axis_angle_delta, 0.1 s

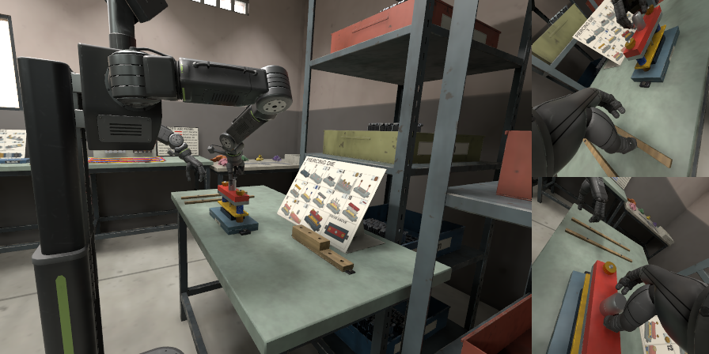R 412 104 171, 0 1 -100, 50 87 0, 46, tips 13 10 104, 20 69 106, 5 69 106, -8 34 55, -18 33 50. L 334 398 131, 0 0 -100, -82 57 -1, 43, tips 13 -11 105, 20 -67 105, 5 -68 105, -8 -34 56, -18 -33 50. Base. Camera 43 -835 372, 48 86 -18, 88 -48 4

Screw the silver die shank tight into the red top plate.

right position: 0.0 0.0 0.0; rotation: -0.33 -0.28 0.90 0.6; gripper: 4.1; thumb: 0.0 0.3 0.0; index: -0.1 -0.3 -0.1; middle: 0.0 -0.3 -0.1; ring: 0.0 0.0 0.0; little: 0.0 0.0 0.0
left position: 0.0 0.0 0.0; rotation: 1.00 0.00 0.00 0.1; gripper: 4.3; thumb: 0.0 0.1 0.0; index: 0.0 0.0 0.0; middle: 0.0 0.0 0.0; ring: 0.0 0.0 0.0; little: 0.0 0.0 -0.1
base: 0.0 0.0 0.0
